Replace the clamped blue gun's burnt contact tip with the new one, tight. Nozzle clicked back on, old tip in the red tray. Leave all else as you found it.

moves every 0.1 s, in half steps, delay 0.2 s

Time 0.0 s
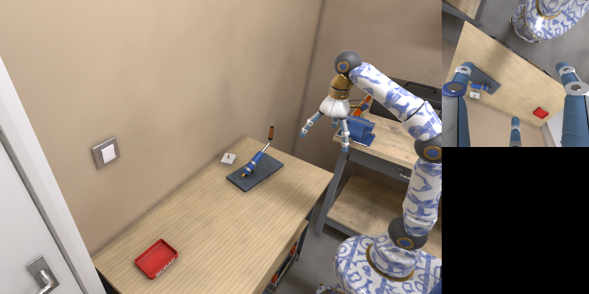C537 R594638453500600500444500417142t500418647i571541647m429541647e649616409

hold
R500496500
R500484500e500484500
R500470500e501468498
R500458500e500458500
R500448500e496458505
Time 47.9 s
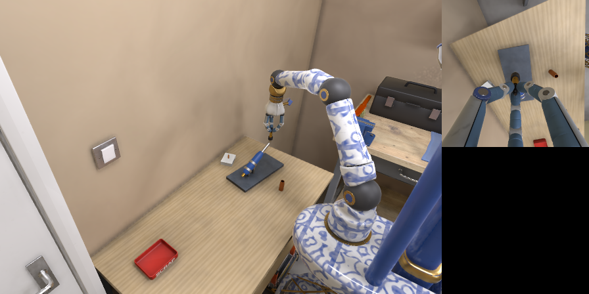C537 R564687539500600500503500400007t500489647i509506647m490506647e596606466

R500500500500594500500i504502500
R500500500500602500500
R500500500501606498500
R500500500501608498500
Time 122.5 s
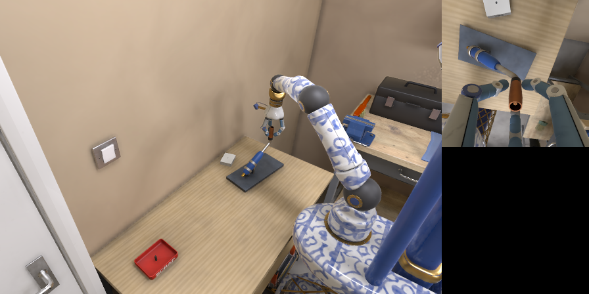C537 R563692539498600499584503554032t500476646i520512646m479512646e579610462

R501426498t500491500
R506422485
R513432469m498501500
R525452441501500498500
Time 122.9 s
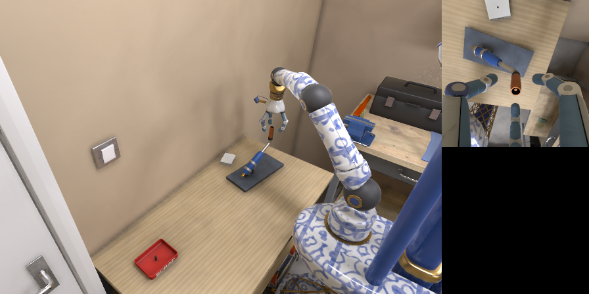C537 R563682539498600500585502553071t500456646i537521647m463521647e580608460

R535472419
R538482412499500497500
R537488420499500497500
R525494443
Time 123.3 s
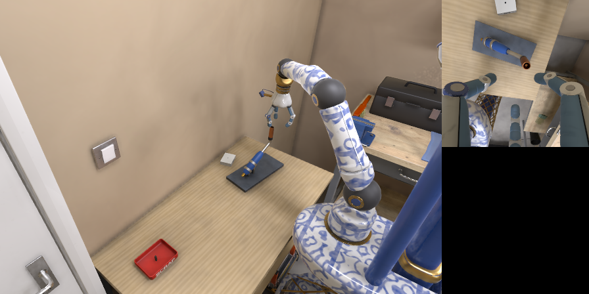C537 R568671527499600500585501553074t500455646i539522646m461522647e586598448

R516496463
R505500483
R502500494
hold
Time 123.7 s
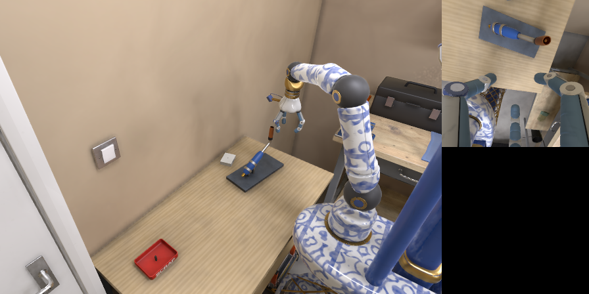C537 R574669514499600501585500553074t500455646i539522646m461522647e595591437

hold
hold
hold
hold
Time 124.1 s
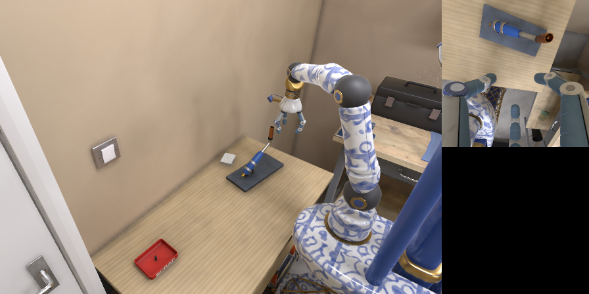C537 R574669513500600500585500553074t500455646i539522646m461522647e595591437

hold
hold
hold
hold
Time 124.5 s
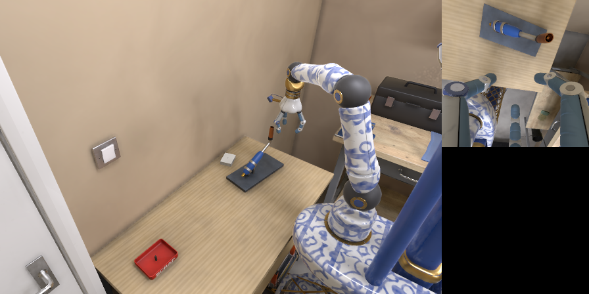C537 R574669513500600500585500553074t500455646i539522646m461522647e595591437

hold
hold
hold
hold
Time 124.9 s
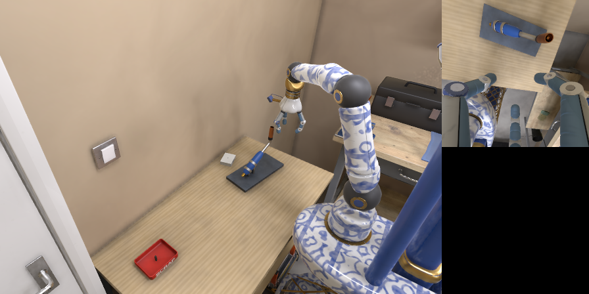C537 R574669513500600500585500553074t500455646i539522646m461522647e595591437

done
